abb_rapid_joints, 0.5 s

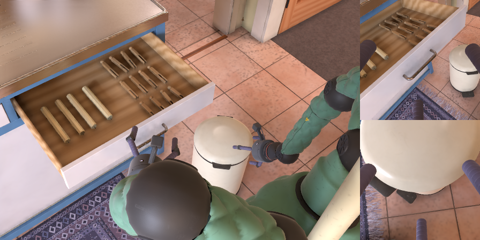R joints 49 42 86 40 145 37 -41, 438 -312 436, 68 -3 -73, 26 -92 28, 100. L joints 31 -19 43 134 102 54 20, 400 157 926, 72 -64 -29, -59 -77 24, 102. Torso joints 107. Camera -82 487 1755, 47 -41 -78, -62 -78 3
T_ROB_R: MoveAbsJ [48.9,42.2,86.1,39.8,145.0,37.4,-40.9], vmax, fine, tool0;
T_ROB_R: g_MoveTo 99.6;
T_ROB_L: MoveAbsJ [30.7,-18.6,43.4,134.0,101.8,53.9,20.1], vmax, fine, tool0;
T_ROB_L: g_MoveTo 102.0;
Set_torso [107.0];

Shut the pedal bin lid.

T_ROB_R: MoveAbsJ [46.2,27.7,82.4,60.9,152.3,35.0,-46.0], vmax, fine, tool0;
T_ROB_L: MoveAbsJ [30.7,-18.3,43.6,133.8,102.1,53.9,19.8], vmax, fine, tool0;
Set_torso [108.3];
